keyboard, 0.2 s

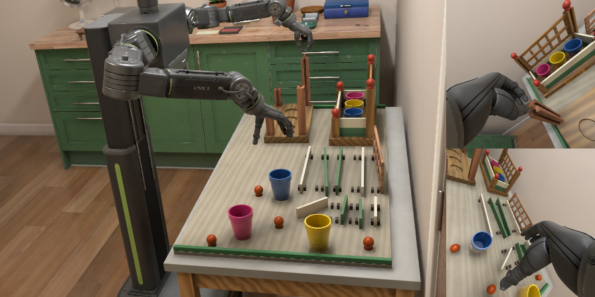R 70 647 1423, 0 100 0, 91 0 42, 81, tips 13 -10 103, 18 89 104, 3 90 105, -11 90 102, -24 88 86. L 264 625 2194, 1 100 0, -98 1 19, 4, tips 13 -31 104, 20 -48 105, 5 -48 105, -9 -33 56, -18 -33 50. Base. Camera 910, -4 43 90, 99 10 0

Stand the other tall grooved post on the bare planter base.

R> w1 L> z2
